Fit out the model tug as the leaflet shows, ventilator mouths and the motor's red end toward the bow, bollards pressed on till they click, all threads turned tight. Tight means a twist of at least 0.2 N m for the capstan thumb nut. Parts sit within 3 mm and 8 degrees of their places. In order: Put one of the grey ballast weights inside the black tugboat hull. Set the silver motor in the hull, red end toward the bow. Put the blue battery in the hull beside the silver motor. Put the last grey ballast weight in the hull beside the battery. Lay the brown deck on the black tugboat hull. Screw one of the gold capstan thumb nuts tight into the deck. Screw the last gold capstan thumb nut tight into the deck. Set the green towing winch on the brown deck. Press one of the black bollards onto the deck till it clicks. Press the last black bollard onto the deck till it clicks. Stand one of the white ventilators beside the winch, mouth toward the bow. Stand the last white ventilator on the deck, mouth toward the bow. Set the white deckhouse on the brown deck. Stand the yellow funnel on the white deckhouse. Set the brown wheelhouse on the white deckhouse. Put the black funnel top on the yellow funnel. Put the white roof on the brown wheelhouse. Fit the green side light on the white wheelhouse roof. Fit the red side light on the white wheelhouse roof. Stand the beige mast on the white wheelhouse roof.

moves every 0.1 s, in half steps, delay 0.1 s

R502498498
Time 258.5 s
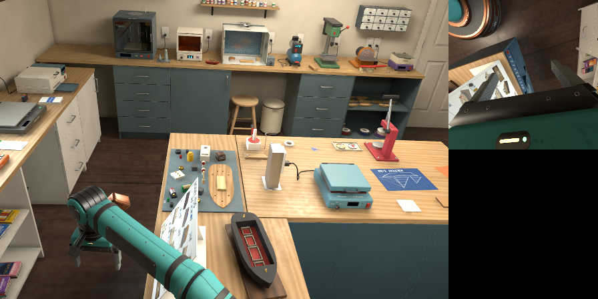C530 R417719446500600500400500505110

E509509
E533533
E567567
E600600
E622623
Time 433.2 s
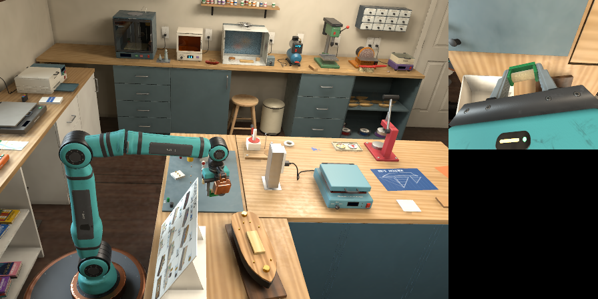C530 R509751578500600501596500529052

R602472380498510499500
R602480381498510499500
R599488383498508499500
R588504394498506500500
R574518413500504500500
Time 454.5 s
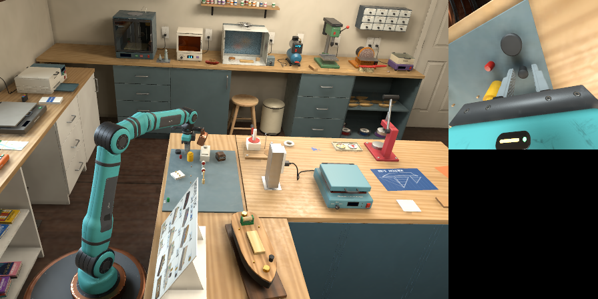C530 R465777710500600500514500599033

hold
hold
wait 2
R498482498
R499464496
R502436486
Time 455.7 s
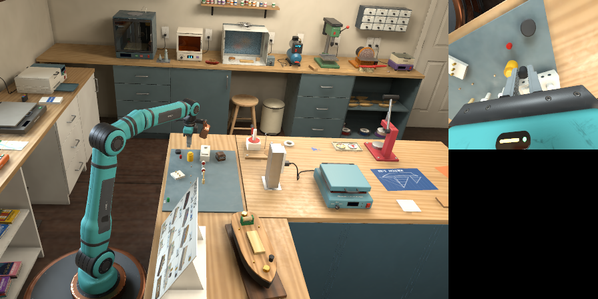C530 R469758699500600500512500599019

R549436353500492500500
R550446350498490498500
R551456346498490498500
R552462345498490498500
R552468344500488500500
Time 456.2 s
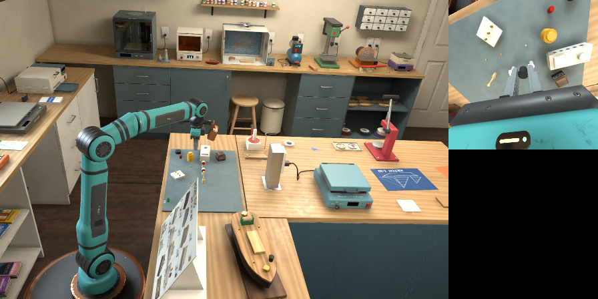C530 R480745668500600500506500600019

R552472343498488500500
R553476342498488500500
R552478341498488498500
R552482340498486498500
R553484339498486498500
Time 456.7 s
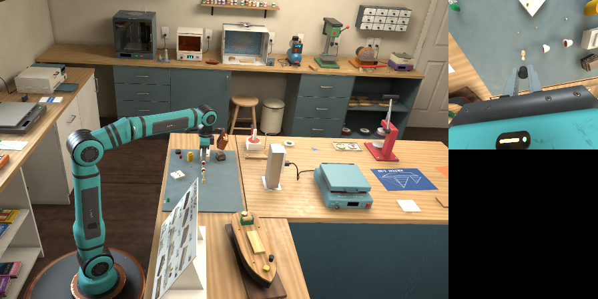C530 R493740632500600501496499600019

R554486340498486500500
R554488341498486500500
R555490340498486500500
R555492339498486498500
R554496339498486498500
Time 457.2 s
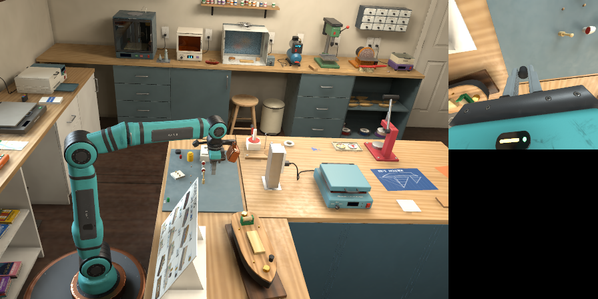C530 R504737598500600501486499599019

R553498340498486498500
R552498344498486500500
R552500349498488500500
R550502357498488500500
R548504361498488500500
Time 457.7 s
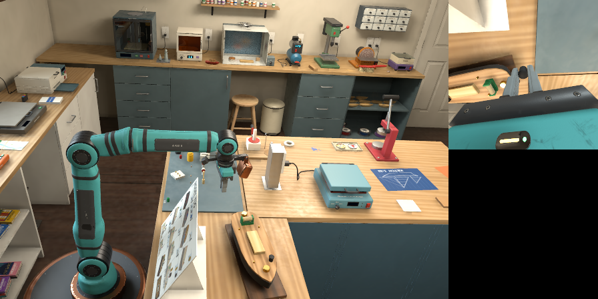C530 R516737566500600501477499597019

R548506359498488500500
R551508352498488499500
R553510347498490499500
R553512343498490499500
R554514343498490499500
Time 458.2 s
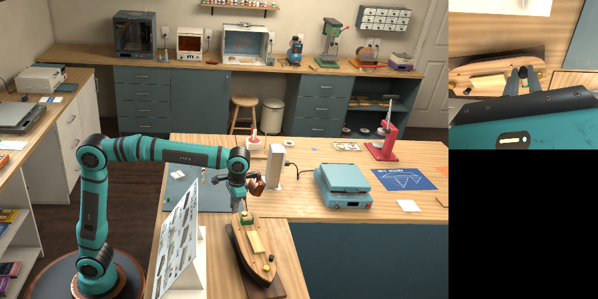C530 R525739538500600500469500595019

R555518341500490500500
R555524343500492500500
R554528345498494499500
R549534358
R542540375498496499500
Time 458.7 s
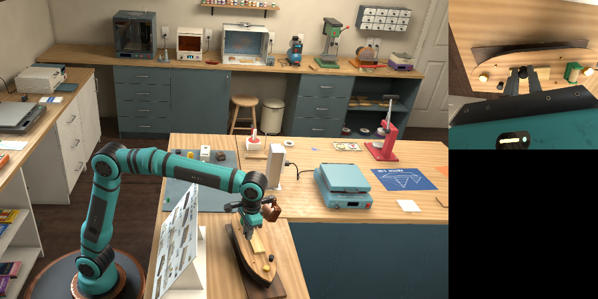C530 R537743504500600501464499593019

R531542411
R519540447
R506526479
R500512494
hold
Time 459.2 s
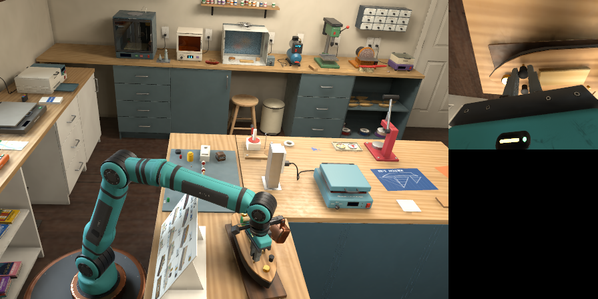C530 R542751489500600500462500593019

hold
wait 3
R498496506
hold
hold
hold
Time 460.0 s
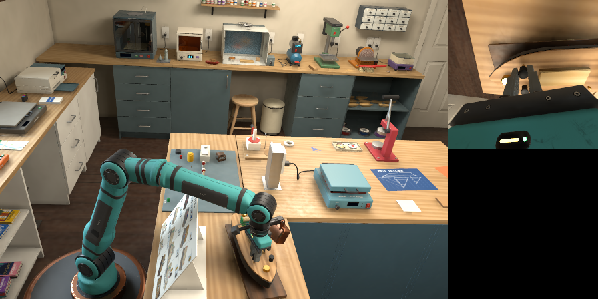C530 R542752489500600500462500593019

hold
R498500504
R498504504
R498508504
R497510501
R497512501
R497512501
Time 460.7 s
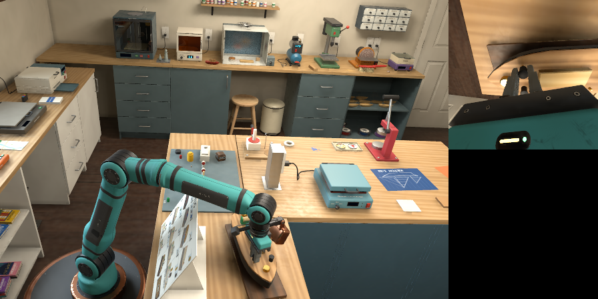C530 R542753490500600500462500593019

R497512501
R497510501
R499508502
hold
hold
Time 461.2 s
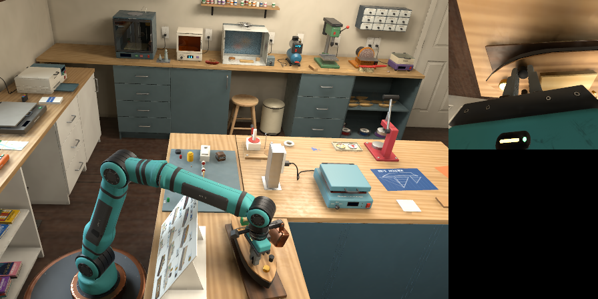C530 R542756490500600500462500593019

hold
R497504503
R497510503
R497514501
R499518502500500500500
R499518502
R498520504
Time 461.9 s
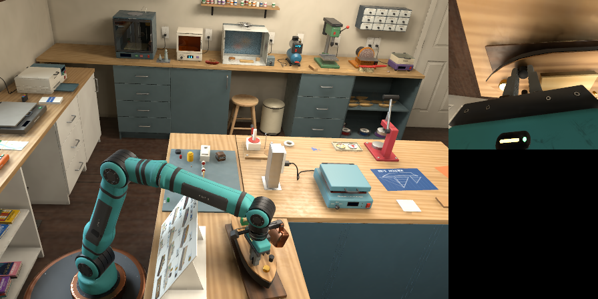C530 R542756490501600500462500593019

hold
R498518504
R498512504
R498506504
R498504504
R498500504
hold
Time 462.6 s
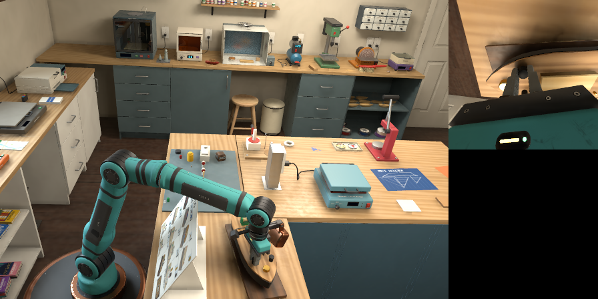C530 R542756490500600500462500593019

hold
hold
R498496504
R498494504
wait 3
R498494504500500500510
R498496504
hold
R497500501
hold
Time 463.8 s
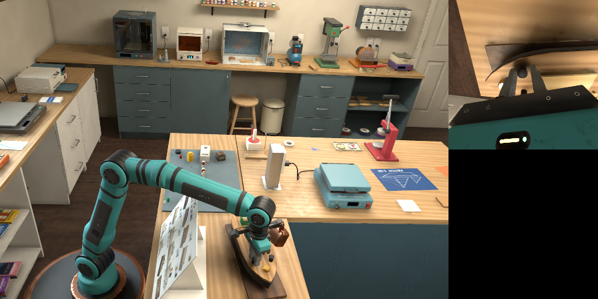C530 R542756490500600500462500593029

hold
hold
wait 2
R497480501
R497464503
R495454513
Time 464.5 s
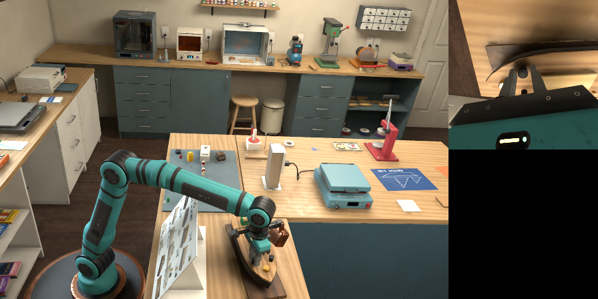C530 R542754490500600500462500593029

R490456530
R481462563
R470468596
R460476626
R452480645500500500503
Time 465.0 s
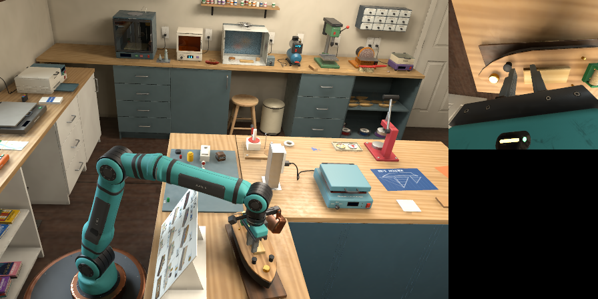C530 R538747504500600500462500593029

R450486655
R449490656
R451494657
R451496657
R449496656
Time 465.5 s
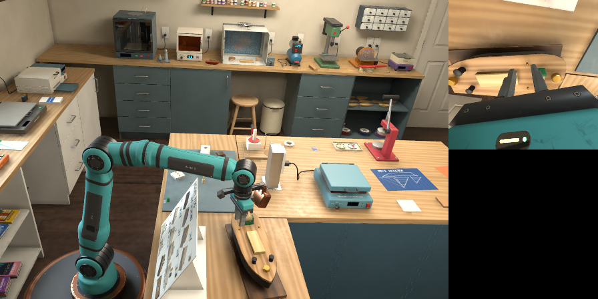C530 R529745533500600499462501593032

R449498656502498501503
R452500649502490501500
R455502641502480501500
R456504638503468499500
R454506642503456499500
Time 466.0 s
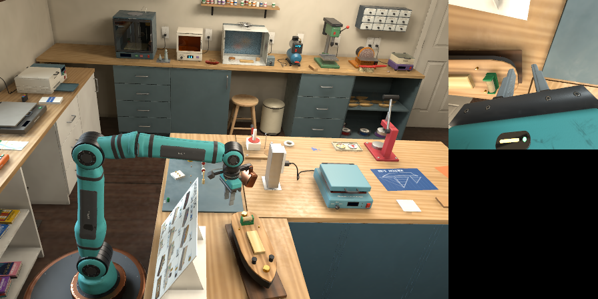C530 R518746568500600499453500589035

R452506647503446499500
R451508653500440500503
R452508656500434500500
R450510656501430501500
R451512655501428501500
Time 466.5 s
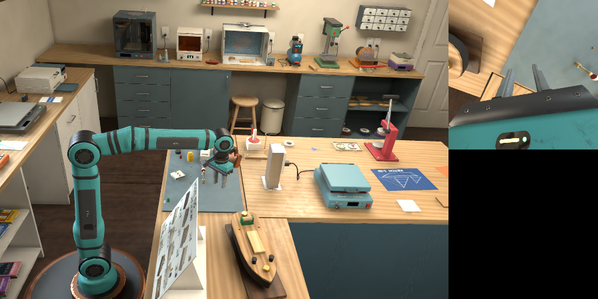C530 R509748597500600499424501564038

R451516655503428500500
R451518655503432501500
R451522655503434501500
R450526655503440501500
R453532652502448501500
